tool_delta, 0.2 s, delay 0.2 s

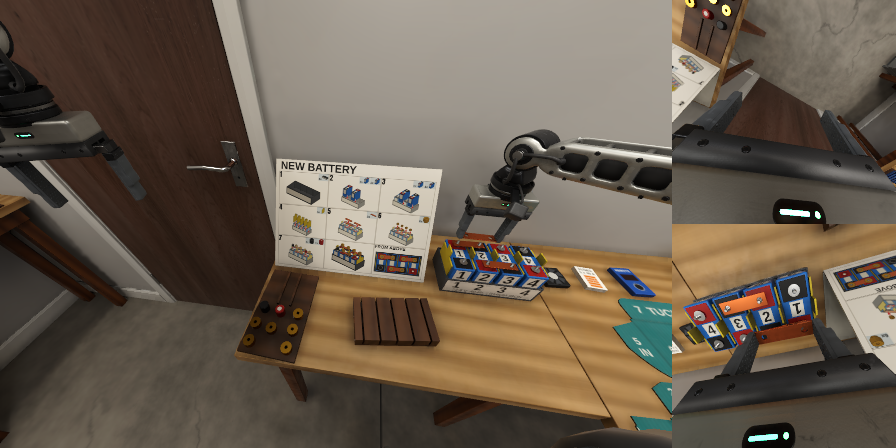R 342 378 377, 0 100 0, -99 0 16, 75. L -393 213 305, 0 100 0, -98 0 -17, 110. Base. Camera 535, 0 67 74, 100 0 0

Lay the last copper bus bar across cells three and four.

R479401513501500499490 L500500500 B500500500
